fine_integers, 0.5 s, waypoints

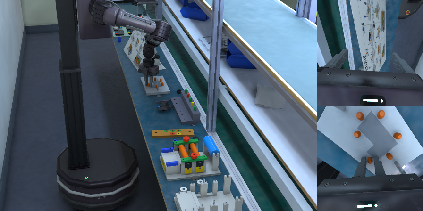R 327 -65 33, 0 0 -100, 76 -65 0, 19. L 391 348 317, 0 0 -100, -100 9 0, 110. Base. Camera -98 -2500 1238, 17 86 -48, 98 -20 0
32706,-6519,3279,-28497,-13184,46,1898,39065,34792,31657,21247,-23141,-27,11000,0,0,0

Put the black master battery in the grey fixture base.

32935,-7522,9645,-28383,-13419,55,5898,39090,34803,31601,21245,-23134,-29,11000,-9,-13,-5
